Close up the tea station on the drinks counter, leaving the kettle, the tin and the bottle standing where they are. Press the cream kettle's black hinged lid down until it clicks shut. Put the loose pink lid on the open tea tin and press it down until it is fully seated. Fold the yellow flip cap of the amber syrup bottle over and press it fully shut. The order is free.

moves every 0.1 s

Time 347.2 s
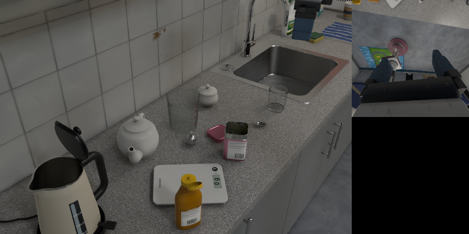C534 R578574447500600500536500593094e663533317

R500500500500500500460
R495502500500500500460
R488505499500500500460
R477510497500501500460
R465514496500501500460
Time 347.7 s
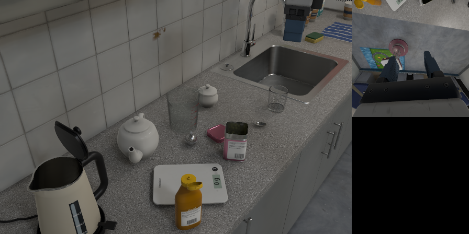C534 R571577447500600500536500593054e661534318

R455518495500501500460
R451520494500501500460
R450521494500501500460
R450521494500501500460
R449522494500501501472
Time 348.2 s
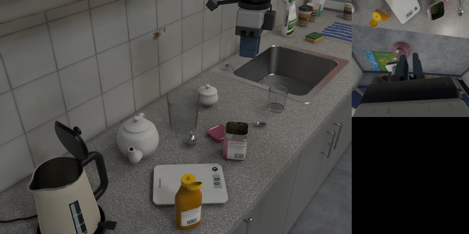C534 R545588443501600500538500592006e648539324

R449521494500501501500
R450521494500502500500
R450521494
R450521494
R450520494500501501500
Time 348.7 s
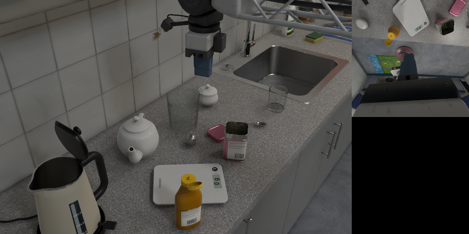C534 R518599440501600500540500592000e632546331

R449521494
R450521494500502500500
R449521494
R450521494500501501500
R449522494500501501500
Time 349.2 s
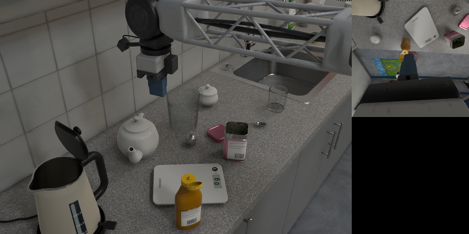C534 R491610436500600500542500591000e614558337

R450521494
R449522494500501500500
R450520494
R451521494500502500500
R454519495
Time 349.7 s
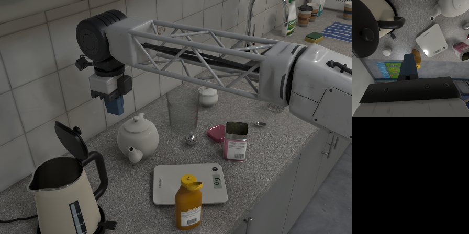C534 R464621433501600500545500589000e594574343

R461516495
R474511497
R486505499
hold
hold
